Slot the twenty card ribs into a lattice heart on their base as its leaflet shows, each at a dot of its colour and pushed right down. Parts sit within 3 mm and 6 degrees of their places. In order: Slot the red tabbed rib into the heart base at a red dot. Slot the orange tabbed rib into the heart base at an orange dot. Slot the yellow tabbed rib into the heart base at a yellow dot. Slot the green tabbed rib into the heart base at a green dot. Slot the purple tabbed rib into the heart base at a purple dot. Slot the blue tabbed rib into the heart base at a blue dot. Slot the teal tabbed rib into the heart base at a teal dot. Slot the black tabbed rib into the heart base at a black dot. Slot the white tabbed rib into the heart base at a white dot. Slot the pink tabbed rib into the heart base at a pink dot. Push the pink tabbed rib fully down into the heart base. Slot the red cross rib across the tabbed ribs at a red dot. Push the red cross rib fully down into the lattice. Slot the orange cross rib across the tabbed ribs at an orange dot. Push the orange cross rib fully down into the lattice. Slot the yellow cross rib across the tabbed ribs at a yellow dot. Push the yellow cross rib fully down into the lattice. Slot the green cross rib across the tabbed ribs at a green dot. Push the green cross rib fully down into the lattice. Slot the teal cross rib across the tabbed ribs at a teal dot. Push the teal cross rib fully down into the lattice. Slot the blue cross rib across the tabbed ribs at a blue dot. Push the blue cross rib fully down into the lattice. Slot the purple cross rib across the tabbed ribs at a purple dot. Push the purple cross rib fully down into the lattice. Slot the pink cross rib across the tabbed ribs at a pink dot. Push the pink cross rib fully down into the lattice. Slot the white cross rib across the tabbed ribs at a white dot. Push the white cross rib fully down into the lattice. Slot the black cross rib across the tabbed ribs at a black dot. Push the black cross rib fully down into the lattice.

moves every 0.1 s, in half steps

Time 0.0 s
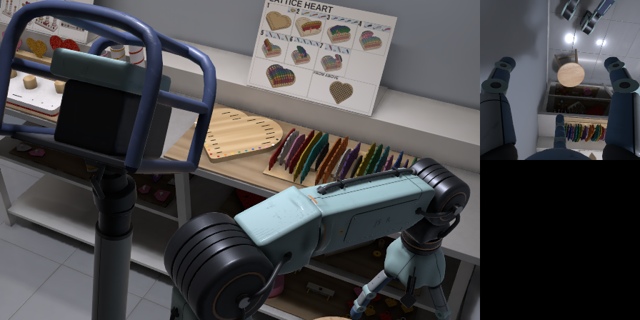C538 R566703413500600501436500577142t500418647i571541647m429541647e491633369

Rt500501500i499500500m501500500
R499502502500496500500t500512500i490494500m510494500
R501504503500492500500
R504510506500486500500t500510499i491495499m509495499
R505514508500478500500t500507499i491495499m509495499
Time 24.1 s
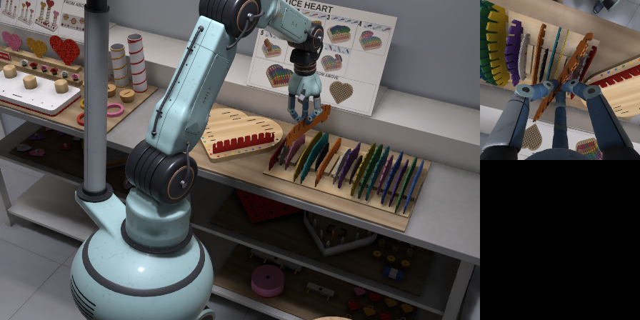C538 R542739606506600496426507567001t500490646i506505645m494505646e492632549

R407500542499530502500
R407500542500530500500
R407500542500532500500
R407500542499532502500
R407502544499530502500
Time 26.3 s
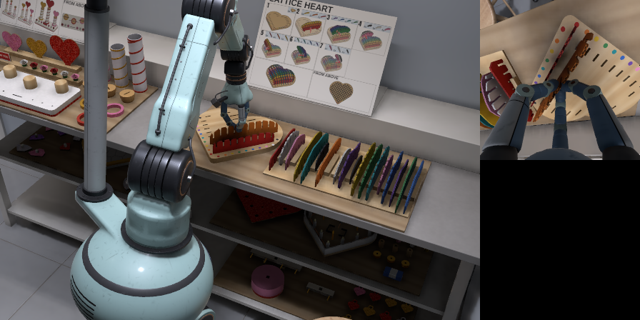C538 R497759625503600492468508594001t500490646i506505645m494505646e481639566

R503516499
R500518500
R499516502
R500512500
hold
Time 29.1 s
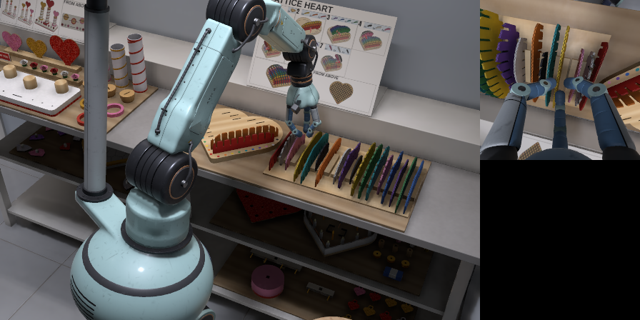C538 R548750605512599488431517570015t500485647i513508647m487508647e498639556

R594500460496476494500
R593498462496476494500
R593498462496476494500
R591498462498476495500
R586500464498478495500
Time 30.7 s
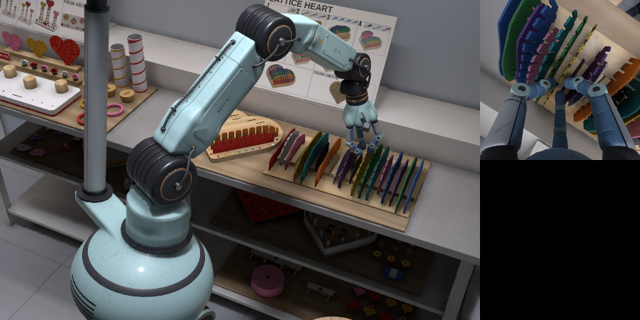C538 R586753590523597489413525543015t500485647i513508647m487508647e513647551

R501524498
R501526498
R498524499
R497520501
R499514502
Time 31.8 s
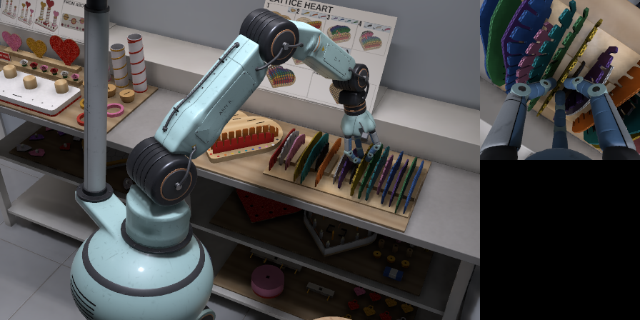C538 R585761590523597489413525543013t500486647i512508647m487508647e515650553

Rt500505500i495497500m505497500
Rt500500499i494496499
Rt500503499i496497498m503498498
Rt500508496i492495495m508495495
Rt500513494i489493492m511493493
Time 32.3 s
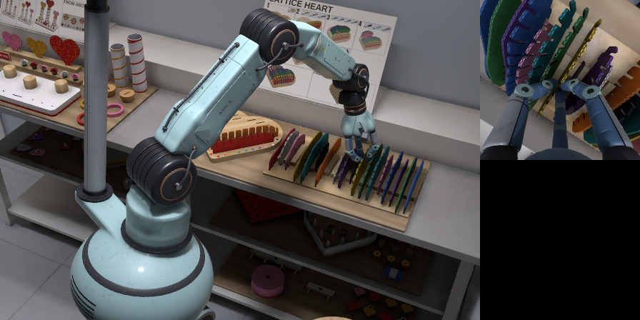C538 R585761590523597489413525543005t500488647i507505647m492505647e515650553

Ri488492491m512492492
R500494500i487491491
R499480502t500510495i489492493m509493494
R497456501
R498430499
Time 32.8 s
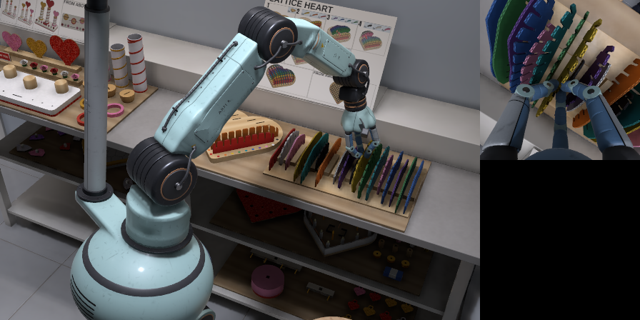C538 R585756590523597489413525543001t500490646i506505646m494505645e513648552

R490414505499502502500i489492493m510493494
R476410512499506502500
R452426527501514503500t500511495i488491492m511492493
R425460540501520503500t500511494
R410488547500524504500
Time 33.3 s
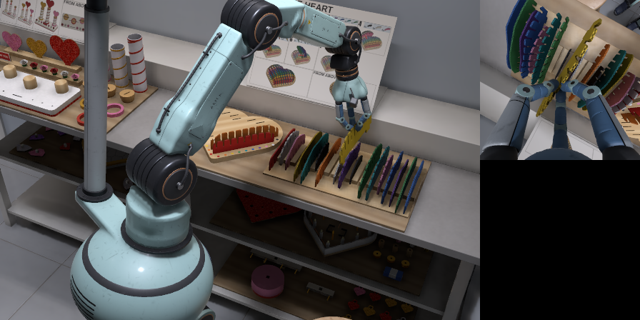C538 R575737595521597488417524551001t500490647i506505646m494505645e504639550

R404498550502526505500
R405500548502526505500
R403500549502526505500
R404500551503526503500
R404500550505526504500
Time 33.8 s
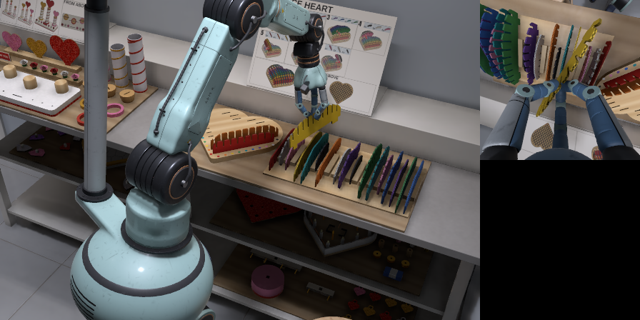C538 R548736609514598486432520570001t500490646i506505646m494505645e494636554

R404500550505526504500
R404500550504526506500
R403500549504528506500
R404500550505526504500
R405502548503526503500
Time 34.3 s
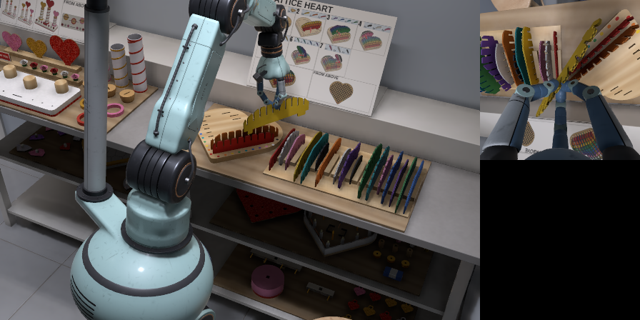C538 R521736622508599487451515586001t500490646i506505646m494505645e486635559

R405502548503526503500
R415516545506522502500
R436540534506518502500
R458560521504512501500
R482570508
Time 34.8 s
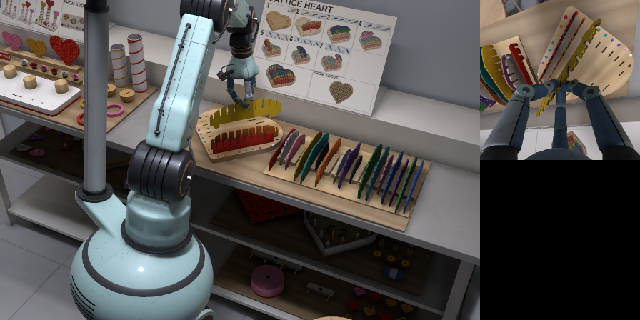C538 R501744632504599489468512594001t500490646i506505646m494505645e481638566

R497566503
R502550501
R501534498
R501520498
R500510500
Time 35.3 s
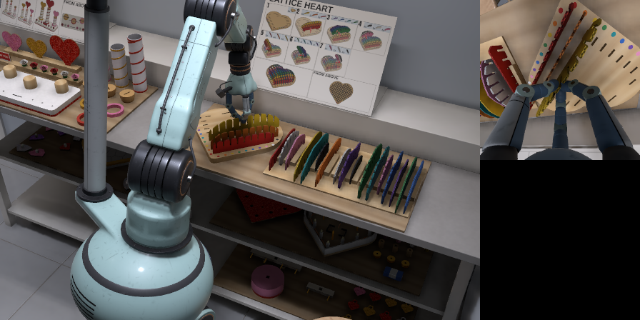C538 R500756632504599489468512594001t500490646i506505646m494505645e482643570

hold
hold
hold
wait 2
R500502500501500503500
R500502500503500503500
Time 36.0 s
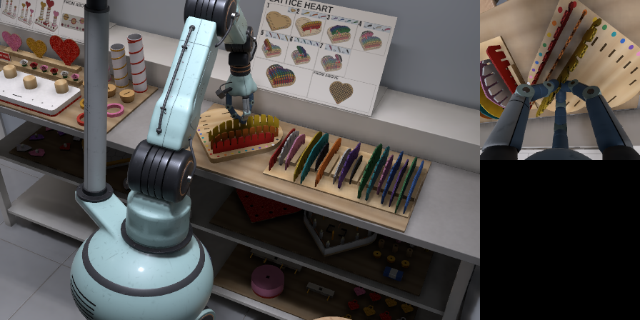C538 R500757632503599490468511594001t500490646i506505646m494505645e482643570

R501506498504500501500
R498510499
R498514499
R500516500
R500512500
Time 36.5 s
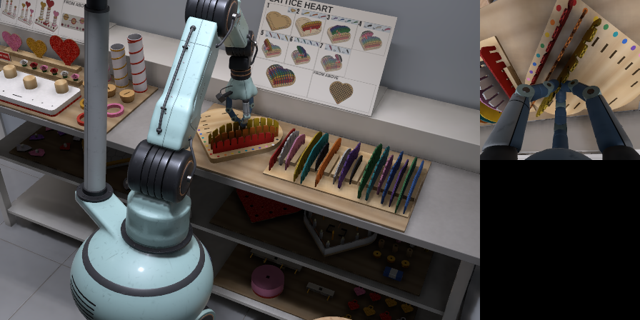C538 R500759632503600491468509594001t500490646i506505646m494505645e483644571

R500508500
hold
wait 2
Rt500509495i490492493m509493494
Rt500503497i497496496m503497497
Rt500497499i505501499m495501500
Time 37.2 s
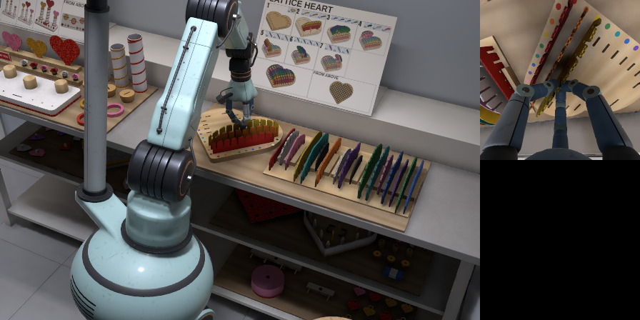C538 R500761632503600491468509594002t500489646i506505646m494505645e483644571

Rt500495500i508503500m493503501
Rt500496501i508503502m493503502
Rt500497501
R500492500i502501501
R500478500t500499500m499500500
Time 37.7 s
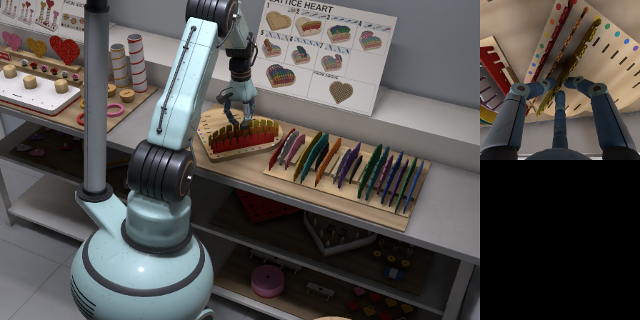C538 R500760632503600491468509594016t500484647i514508647m487508647e483644571

R510462497500498500500t500501500i499500500
R526448488500494500500t500501500
R550454474500486500500
R577476460500480500500
R590494453497478501500
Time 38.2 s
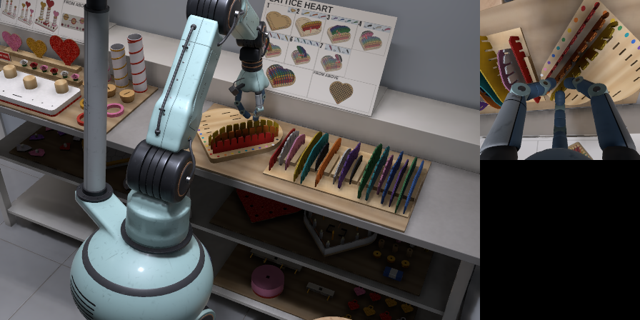C538 R511750627504600492459509591015t500484647i514508647m486508647e486639564

R592500453498478499500
R592500453498476499500
R593500452498476499500
R595500452501476498500
R592500453501476498500
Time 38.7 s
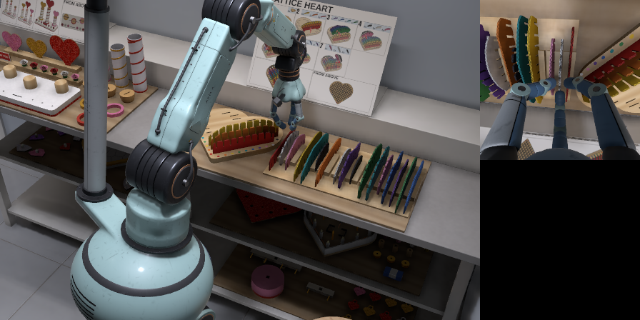C538 R537750614505600492440509579015t500484647i513508647m486508647e495639558

R593498452499476497500
R594500450499476497500
R593500452499476497500
R592500453499478497500
R595500452498476499500
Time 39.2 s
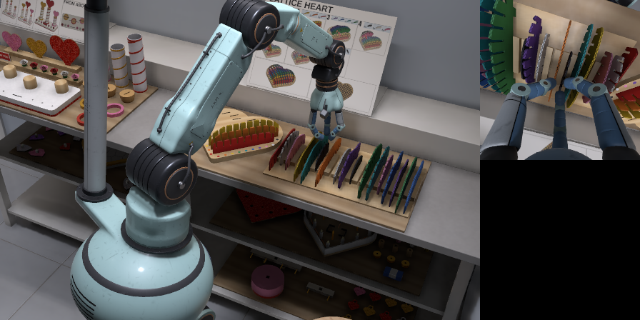C538 R563750601508599493423510564015t500484647i513508647m486508647e505642553

R593500452498476499500
R590500455499478497500
R583500456501480498500
R568502466501482498500
R548510475501488498500
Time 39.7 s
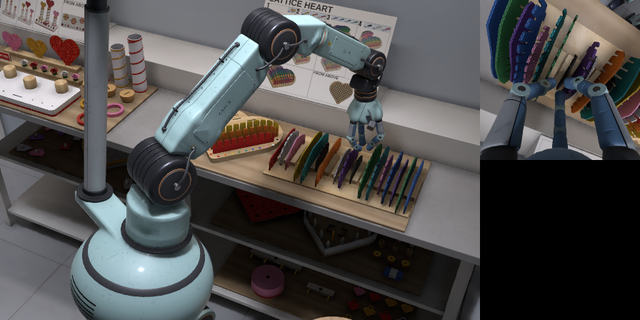C538 R586750589509599495412511546015t500484647i513508647m486508647e516649549

R526514486499494497500
R510512495
R502508501
hold
hold
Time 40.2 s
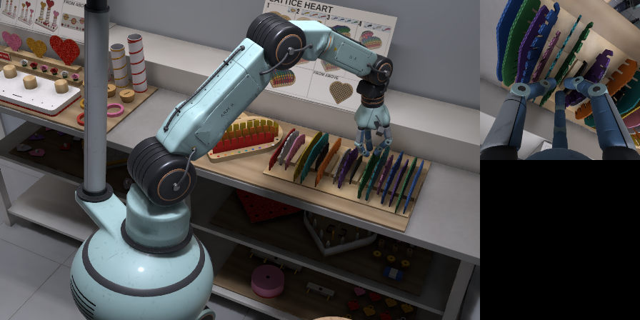C538 R590753587510599495411512544015t500484647i513508647m486508647e518651549

hold
R498512499
R500524500501498498500
R500528500
R500526500
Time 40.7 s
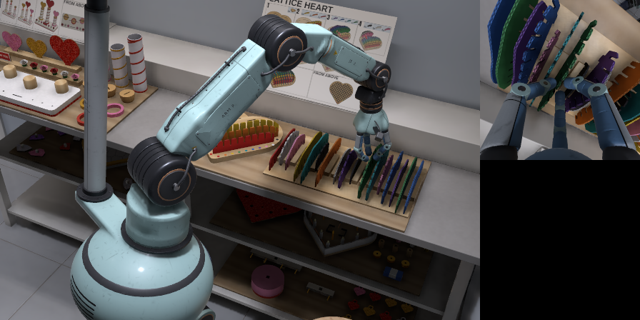C538 R590757587511599495411512543015t500484647i513508647m486508647e519652550

R500518500
R500512500
hold
hold
hold
Rt500505500i495497500m504498500
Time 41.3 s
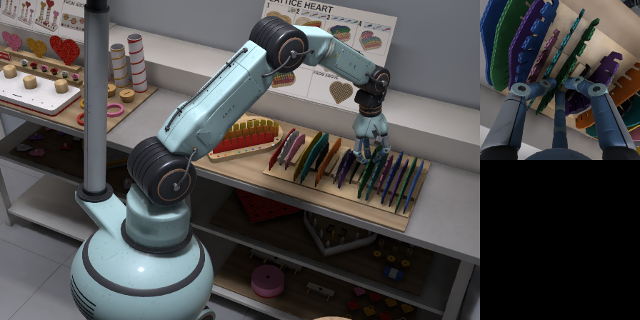C538 R590760587511599495411512543015t500484647i513508647m486508647e520653550

hold
Rt500505500i495497500m504497500
Rt500501500i495497500m505497500
Rt500502499i498498499m502499499
Rt500506497i493495495m506496496
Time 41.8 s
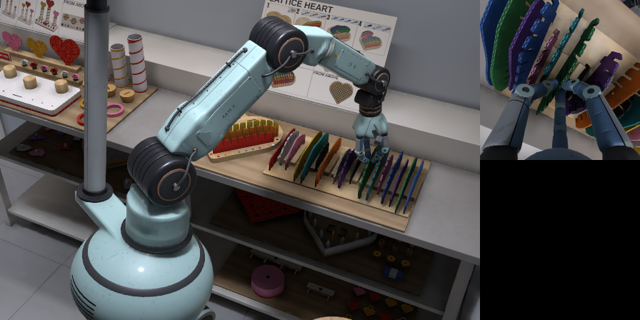C538 R590760587511599495411512543006t500488647i509506648m491506647e520653550

Rt500511494i489493492m509494493
Rt500513493i488492491m511492492
R499494502t500511494i488492492m511493493
R499480502
R498458499i489492493
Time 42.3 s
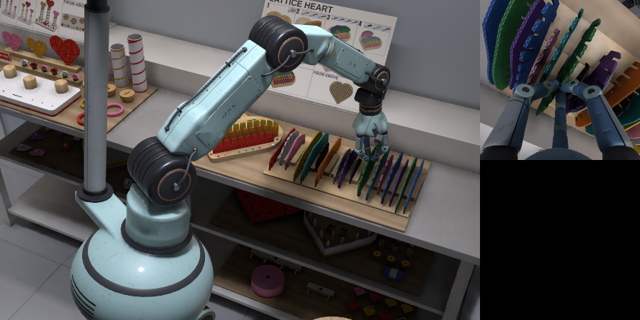C538 R590758587511599495411512543001t500490646i506505645m493505645e519653550

R498432499
R492414504500502500500
R481408512499506502500
R459426525499512502500
R432458539501518503500
